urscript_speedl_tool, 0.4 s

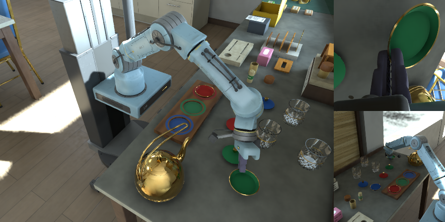R 231 601 402, -2 84 -54, -4 -54 -84, 3. Camera 660, 0 68 73, 100 -1 0

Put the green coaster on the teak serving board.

speedl(in_tool([-0.058, -0.128, -0.187, 0.00, -0.28, 0.45]), a=5)
rq_move(255)
